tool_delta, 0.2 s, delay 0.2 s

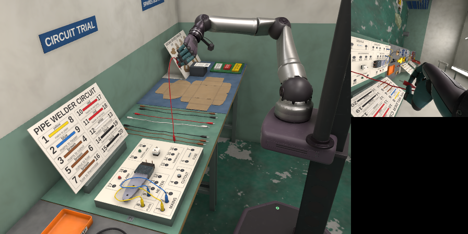R -22 401 1137, -79 57 -21, 25 -1 -97, 0, tips 18 35 106, 19 55 108, 7 44 67, -10 42 59, -22 41 54. Base. Camera 1591, -3 50 87, 100 7 0

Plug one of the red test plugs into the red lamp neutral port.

R477509475497500498501t501503499i501497499m500500499l501500499 B500500500
